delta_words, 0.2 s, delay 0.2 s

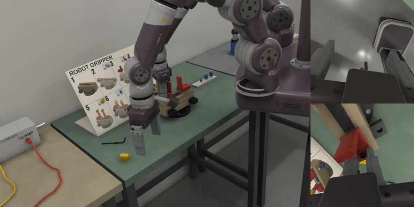R -44 647 1277, 0 100 0, 37 0 -93, 17. L -84 557 810, 0 100 0, 43 0 90, 94. Base. Camera 764, -6 47 88, 99 12 0

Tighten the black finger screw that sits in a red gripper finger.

R right 1 up 1 ccw 36 L right 0 tipaway 0 B500500500
